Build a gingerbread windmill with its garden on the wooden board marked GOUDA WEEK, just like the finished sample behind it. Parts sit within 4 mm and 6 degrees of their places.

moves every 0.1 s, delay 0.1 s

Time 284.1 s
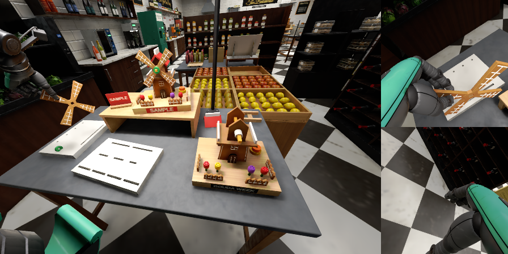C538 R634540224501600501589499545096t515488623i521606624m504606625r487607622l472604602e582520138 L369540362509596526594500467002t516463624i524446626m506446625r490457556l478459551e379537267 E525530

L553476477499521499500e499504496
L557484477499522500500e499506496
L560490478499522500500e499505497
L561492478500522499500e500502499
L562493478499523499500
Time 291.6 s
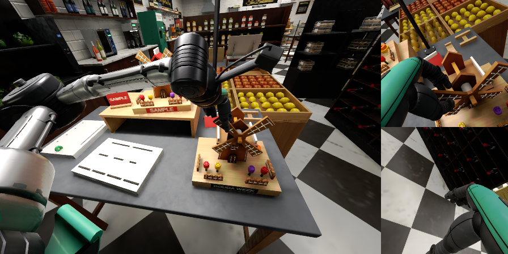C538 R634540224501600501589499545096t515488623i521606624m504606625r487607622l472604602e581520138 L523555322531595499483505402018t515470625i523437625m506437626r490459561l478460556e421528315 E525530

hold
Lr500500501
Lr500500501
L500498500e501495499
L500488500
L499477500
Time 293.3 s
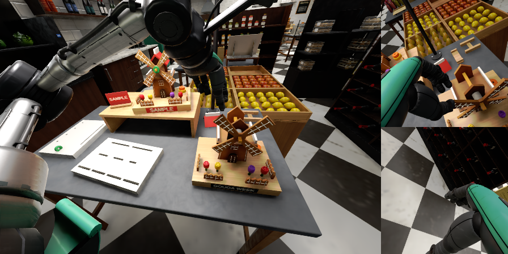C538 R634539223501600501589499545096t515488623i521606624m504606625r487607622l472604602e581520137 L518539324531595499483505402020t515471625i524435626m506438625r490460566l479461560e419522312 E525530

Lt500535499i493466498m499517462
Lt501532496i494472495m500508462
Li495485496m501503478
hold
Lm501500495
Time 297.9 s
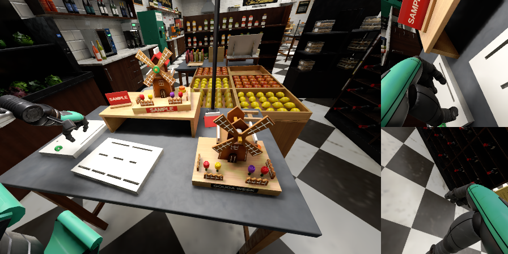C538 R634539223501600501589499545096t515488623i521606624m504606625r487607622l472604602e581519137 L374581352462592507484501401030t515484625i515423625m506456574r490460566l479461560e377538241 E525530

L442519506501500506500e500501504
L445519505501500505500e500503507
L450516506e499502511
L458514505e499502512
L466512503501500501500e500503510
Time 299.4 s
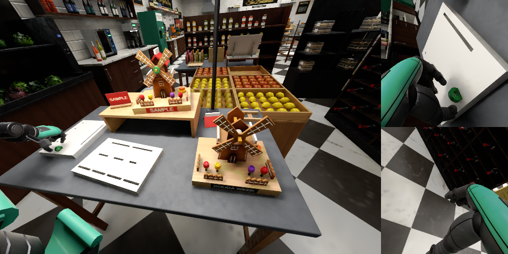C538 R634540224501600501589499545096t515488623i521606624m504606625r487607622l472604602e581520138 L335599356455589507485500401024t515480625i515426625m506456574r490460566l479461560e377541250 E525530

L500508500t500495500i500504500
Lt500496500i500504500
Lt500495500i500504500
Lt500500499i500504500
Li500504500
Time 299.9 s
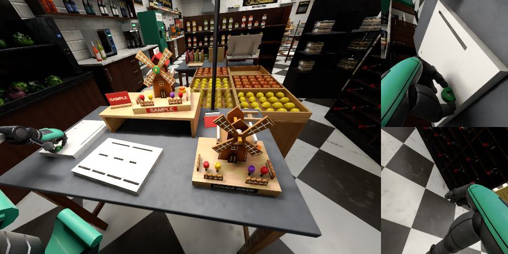C538 R634540224501600501589499545096t515488623i521606624m504606625r487607622l472604602e582520138 L335602356455589507485500401015t515474625i515432625m507456574r490460566l479461560e377541251 E525530

L500500500t500501500i500504500
Lt500501500i500505500
Li500505500
Lt501496499i501502499l500500499
Lt501491498i501505498m500500498r500500498l500500498
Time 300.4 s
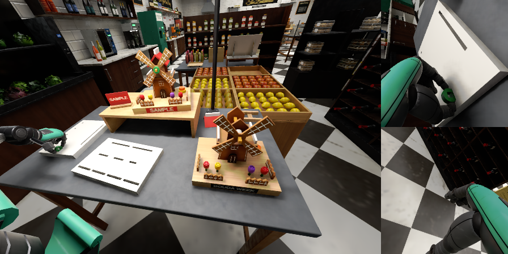C538 R634540224501600501589499545096t515488623i521606624m504606625r487607622l472604602e581520138 L335602356455589507485500401016t515477624i515436626m507456574r490460566l479461560e377541251 E525530

Lt501488498i501508497m500500497r500500497l501500497
Lt501490498m500500497r500500497
Li501509498m500500497r500500497l501499497
Lm500500497r500500497
L500498500m500500497r500500497l500500498
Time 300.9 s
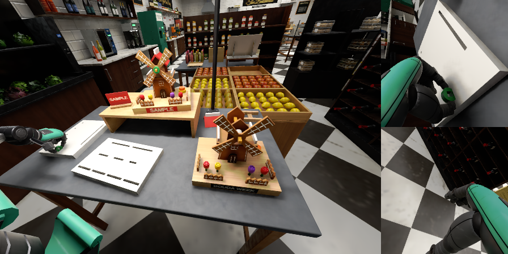C538 R634540224501600501589499545096t515488623i521606624m504606625r487607622l472604602e582520138 L335602356455589507485500401013t515474624i515436625m507456570r490460562l479460556e377541251 E525530

L500492500m500500497r500500497l500500498
L502486500
L510483500m500500497r500499497l500499498
L521482500500501500500
L535480499500503500500t500491498m500500497l500499498e500499486
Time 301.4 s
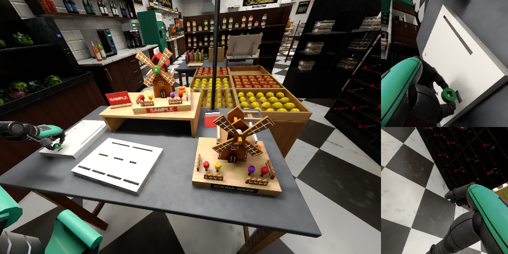C538 R634540224501600501589499545096t515488623i521606624m504606625r487607622l472604602e582520138 L337598356455589507484500401013t515474624i515436625m507456566r490460559l479460553e377540250 E525530

L546478499500505500500r500499499e500499486
L554475498500508500500e500497487
L559474497500511500500t501490498i502511497m500499499r499499499l500499499e500496488
L562474495500513499500r499499499e501498489
L562474494500514499500r500499499e501499492
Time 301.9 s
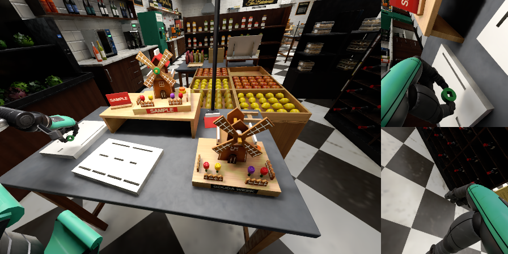C537 R634540224501600501589499545096t515488623i521606624m504606625r487607622l472604602e582520138 L364585355456589514471500404013t515474624i515436625m507455563r490458556l478458551e377540243 E525530

L562476493499515499500i501510497e501501496
L562474493500516499500e500499498
L562476491499517499500e499500500
L562474489500518499500e500500505
L562476488500519500500e500500508
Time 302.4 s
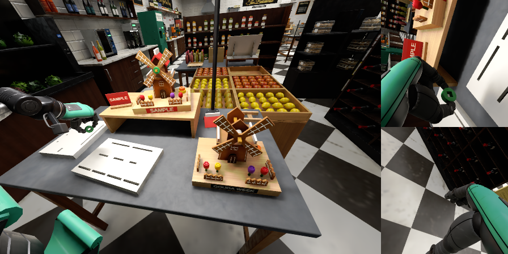C538 R634540224501600501589499545096t515488623i521606624m504606625r487607622l472604602e582520138 L397571351461589525446500416014t515474624i515436625m507455563r490457556l478458550e377539240 E525530

L562477488499519500500e499503513
L561476487499520499500
L561476486500520499500
L561477484500520499500
L561477483499520499500
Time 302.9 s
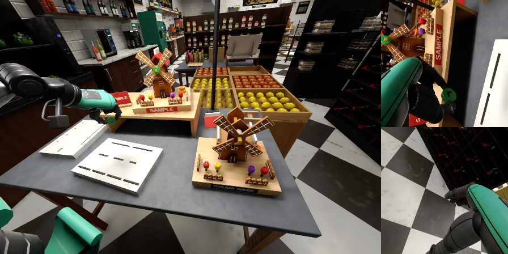C538 R634540224501600501589499545096t515488623i521606624m504606625r487607622l472604602e582520138 L429559344471588537420499439014t515474624i515436625m507455563r490457556l478458550e376539246 E525530

L561477482499520499500e503498535
L561477482500520499500e505500540
L561478481500520499500
L560480480499520499500
L560483478499519499500
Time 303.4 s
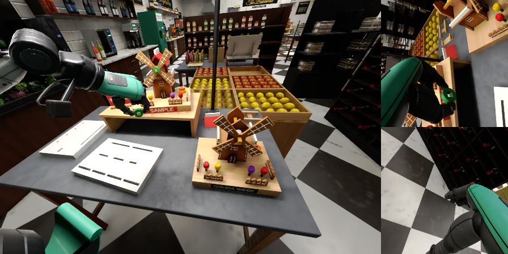C538 R634540224501600501589499545096t515488623i521606624m504606625r487607622l472604602e582520138 L461548335486588545404500471014t515474624i515436625m507455563r490457556l478458550e379538265 E525530

L561486478500518499500
L561491476500517499500
L561497475499516499500
L560505475500515499500
L558513475500514499500
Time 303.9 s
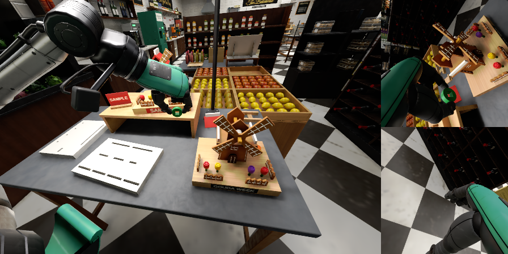C538 R634540224501600501589499545096t515488623i521606624m504606625r487607622l472604602e582520138 L493543322501589546400500501014t515474624i515436625m507455563r490457556l478458550e390532290 E525530

L556522475500511499500e538495536
L554528476500508499500e540496533
L548532479
L542532483
L534529489
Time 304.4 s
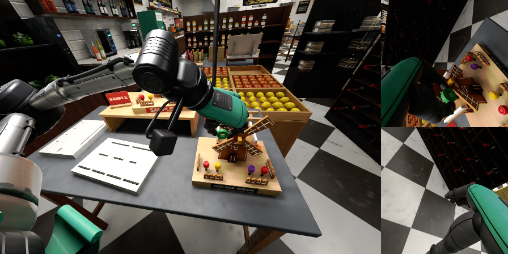C538 R634539223501600501589499545096t515488623i521606624m504606625r487607622l472604602e581520137 L521556310507589545401500516014t515474624i515436625m507455563r490457556l478458550e411530309 E525530

L527525495
L518518503
L510511507
L504504506
L501501502501501500500
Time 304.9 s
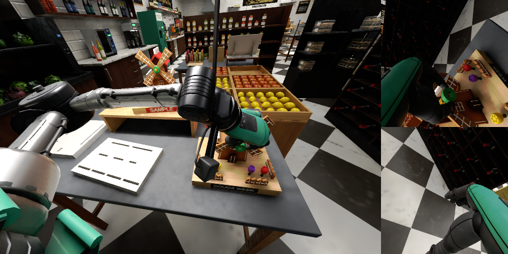C538 R634539223501600501589499545096t515488623i521606624m504606625r487607622l472604602e581520137 L532565310508589545401501516014t515474624i515436625m507455563r490457556l478458550e424533316 E525530

hold
hold
L500499503498500499500
L501498506497500497500
hold
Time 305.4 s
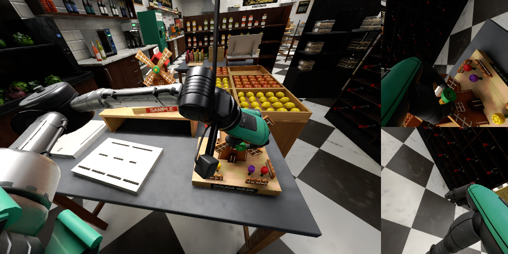C538 R634539223501600501589499545096t515488623i521606624m504606625r487607622l472604602e581520138 L532565311509589544401502517014t515474624i515436625m507455563r490457556l478458550e424533316 E525530

L500499502
hold
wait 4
L500500502
L500500503
L500500504
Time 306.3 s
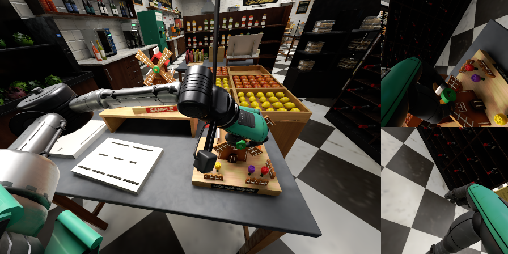C538 R634539223501600501589499545096t515488623i521606624m504606625r487607622l472604602e581520137 L532565312510589543401503516014t515474624i515436625m507455563r490457556l478458550e423534316 E525530

L501499505
L501499505
L501500505
L501500505
L501500505
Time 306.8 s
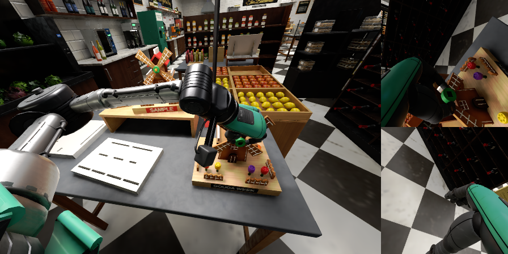C538 R634539223501600501589499545096t515488623i521606624m504606625r487607622l472604602e581520137 L533565314510590543401503516014t515474624i515436625m507455563r490457556l478458550e423534315 E525530

L501500505
L500500505
L500500505
L501499505
hold
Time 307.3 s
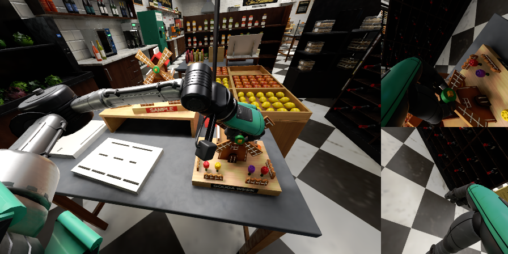C538 R634539223501600501589499545096t515488623i521606624m504606625r487607622l472604602e581520137 L533565317510590543401503516014t515474624i515436625m507455563r490457556l478458550e422535315 E525530

hold
Lt500493498i501506498
Lt500496499i501503499m500500501r499500501l501501501
L499500500t500497499r500500501
Lt500499500i500501500l500500501
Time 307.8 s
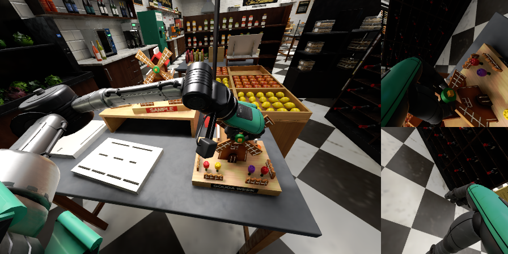C538 R634539223501600501589499545096t515488623i521606624m504606625r487607622l472604602e581520137 L533565318510590543401503516014t515474624i515436625m507455563r490458556l478459551e423535316 E525530

Lt500501500i499500500m500500499r500500499l500499499
Li499499500r500500499
Lt500502500i500499500l500500499
Lt500502500i500498500
Lt500505500i500493500m500500502r500500501l500501501
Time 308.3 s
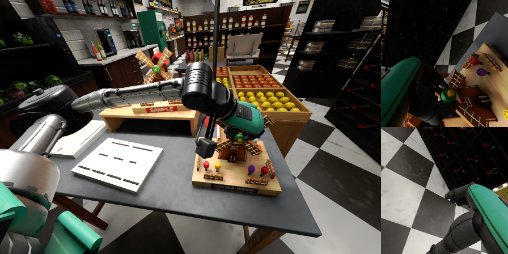C538 R634539223501600501589499545096t515488623i521606624m504606625r487607622l472604602e581520137 L533565318510590543401503516017t514477624i515434625m507455563r490458556l478458550e422535315 E525530

Lt500503500m500501506r500501502l500501503
Lm500502507r500502506l501503504
Lm499501507r500501504l501502505
Lt501500500m499500505l501501503
Lm500500504r499499504
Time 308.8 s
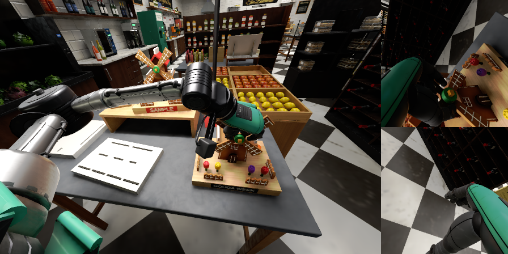C538 R634539223501600501589499545096t515488623i521606624m504606625r487607622l472604602e581520137 L533565318510590543401503516023t514480624i515427625m506457571r490459561l479461555e422535315 E525530

Ll500500502
hold
Lr500500502l500500502
Ll501500502
L500498499r500501501
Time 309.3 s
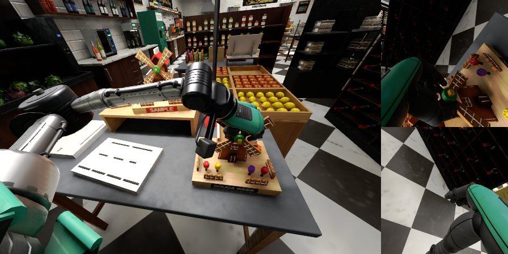C538 R634539223501600501589499545096t515488623i521606624m504606625r487607622l472604602e581520137 L533565318510590543401503516023t515480624i515427625m507457574r490459565l478461558e422535315 E525530

L499491496
L498482492499499500500e501490500
L498470489498495500500e504481500
L497461488498492500500
L498458493497489500500
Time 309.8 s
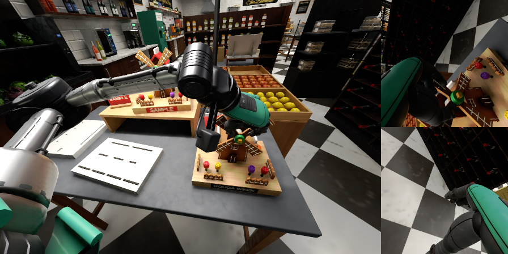C538 R634540224501600501589499545096t515488623i521606624m504606625r487607622l472604602e582520137 L532556314509590542401504512023t515480624i515427625m507457574r490460566l479461559e423531315 E525530

L498461501497487501500
L500468512497487501500
L500477519497487501500
L500487519497490500500
L500493516498493500500
